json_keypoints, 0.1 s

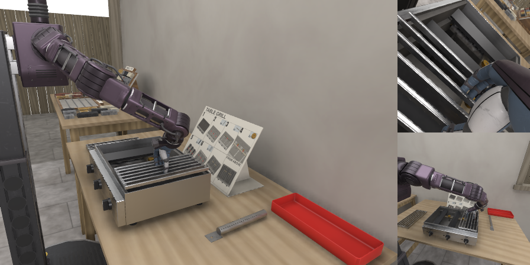R 347 -436 127, -1 0 -100, -4 100 0, 47, tips 13 10 105, 17 69 105, 3 69 105, -11 69 102, -23 65 92. Base. Camera 3 -1243 537, 49 81 -31, 86 -51 3
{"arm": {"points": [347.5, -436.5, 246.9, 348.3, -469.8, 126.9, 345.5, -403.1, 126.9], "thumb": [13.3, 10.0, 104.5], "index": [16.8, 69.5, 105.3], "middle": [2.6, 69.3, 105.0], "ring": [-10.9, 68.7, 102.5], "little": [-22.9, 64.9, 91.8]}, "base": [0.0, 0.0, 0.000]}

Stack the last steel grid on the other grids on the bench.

{"arm": {"points": [347.3, -435.8, 261.0, 347.8, -461.6, 141.0, 345.7, -409.9, 141.0], "thumb": [14.3, 50.0, 90.5], "index": [16.7, 46.3, 100.5], "middle": [3.2, 57.5, 102.6], "ring": [-10.5, 62.8, 101.7], "little": [-22.8, 64.9, 91.2]}}
